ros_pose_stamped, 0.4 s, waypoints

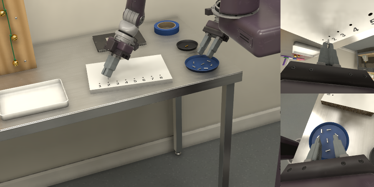R 410 100 47, -28 67 -69, 92 38 -1, 34. L 409 492 57, -23 59 -77, -93 -36 0, 4. Camera -1006 836 855, 81 -27 -52, -34 -94 -6
right_pose: {position: {x: 0.4103, y: 0.1002, z: 0.0471}, orientation: {x: -0.511, y: -0.764, z: -0.216, w: 0.330}}
right_gripper: {position: 0.0341}
left_pose: {position: {x: 0.4092, y: 0.4925, z: 0.0571}, orientation: {x: -0.775, y: 0.535, z: 0.279, w: 0.190}}
left_gripper: {position: 0.0041}

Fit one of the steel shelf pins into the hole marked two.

right_pose: {position: {x: 0.4073, y: 0.1045, z: 0.0426}, orientation: {x: -0.511, y: -0.764, z: -0.217, w: 0.330}}
right_gripper: {position: 0.0141}
left_pose: {position: {x: 0.4074, y: 0.4941, z: 0.0517}, orientation: {x: -0.775, y: 0.535, z: 0.279, w: 0.190}}
left_gripper: {position: 0.0000}
